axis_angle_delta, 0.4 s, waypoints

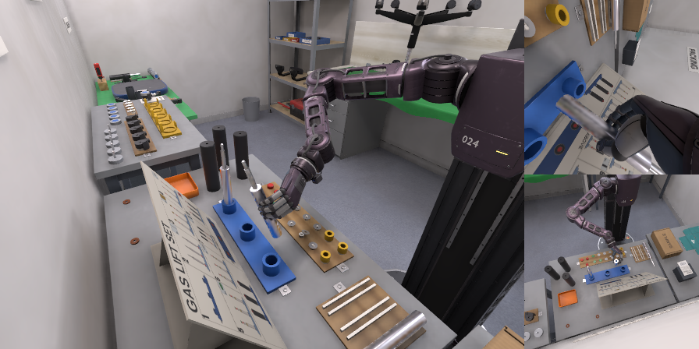R 555 -194 144, 78 -36 -52, 38 92 -7, 21, tips 15 21 105, 19 55 106, 4 54 105, -10 53 102, -22 53 92. Base. Camera 775 243 561, -37 -76 -54, -89 45 -2

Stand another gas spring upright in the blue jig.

position: 2.2 -6.2 1.0; rotation: -0.24 -0.94 -0.23 18.3; gripper: 0.6; thumb: -0.1 3.0 -1.2; index: -0.2 -1.7 -0.6; middle: 0.0 -0.8 -0.3; ring: 0.0 -0.4 -0.1; little: 0.1 -0.2 -0.1
base: 0.0 0.0 0.0
